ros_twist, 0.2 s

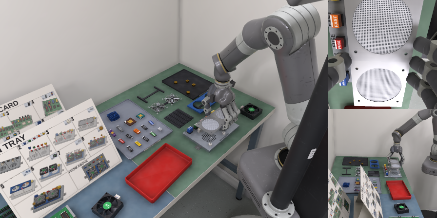R 420 120 103, -2 -1 -100, -88 -48 2, 85, tips 0 -57 176, 30 51 178, 0 51 178, -30 51 178. Base. Camera -386 576 885, 75 -19 -63, -27 -96 -3

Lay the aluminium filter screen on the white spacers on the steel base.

twist: {linear: {x: 0.002, y: -0.003, z: -0.002}, angular: {x: 0.00, y: 0.00, z: 0.00}}
gripper: {position: 0.070}
thumb: {thumb_x: 0.000, thumb_y: 0.000, thumb_z: 0.000}
index: {index_x: 0.000, index_y: 0.000, index_z: 0.000}
middle: {middle_x: 0.000, middle_y: 0.000, middle_z: 0.000}
ring: {ring_x: 0.000, ring_y: 0.000, ring_z: 0.000}
cmd_vel: {linear: {x: 0.000, y: 0.000}, angular: {z: 0.00}}
